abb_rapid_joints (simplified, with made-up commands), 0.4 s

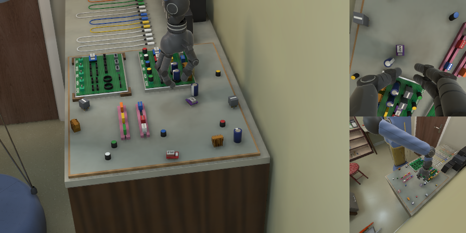R joints 113 19 -126 87 -63 24 -50, 863 -104 90, -2 1 -100, -89 -45 2, 29, tips 0 -26 177, 15 25 179, -15 25 178. Torso joints 607. Base. Camera 878 -1715 1112, -1 81 -59, 100 0 -3
MoveAbsJ [113.4,19.1,-126.2,87.0,-63.3,24.4,-50.3], v10, fine, tool0;
g_MoveTo 29.1;
Set_thumb [0.0,-26.4,176.8];
Set_index [15.2,25.4,178.6];
Set_middle [-15.2,25.2,178.4];
Set_torso [606.8];
Set_base [0.0,0.0,0.0];

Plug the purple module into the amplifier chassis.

MoveAbsJ [110.2,19.9,-125.1,80.1,-65.5,23.2,-60.1], v150, fine, tool0;
g_MoveTo 29.3;
Set_thumb [0.0,-26.4,176.7];
Set_index [15.2,25.5,178.5];
Set_middle [-15.2,25.3,178.4];
Set_base [-0.1,0.2,0.0];
